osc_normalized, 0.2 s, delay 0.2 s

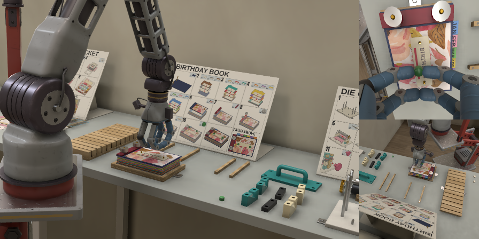R 602 280 73, 1 0 -100, 71 70 1, 9, tips 19 -13 130, 18 12 131, -18 7 128, -18 -6 128. Base. Camera 376 -1099 557, 20 94 -27, 98 -19 6

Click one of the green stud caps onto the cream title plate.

[-0.004, 0.007, -0.002, 0.000, 0.000, 0.000, 1.00, 0.000, 0.000, 0.000, 0.000, 0.000, 0.000, 0.000, 0.000, 0.000, 0.000, 0.000, 0.000, 0.000, 0.000, 0.000]
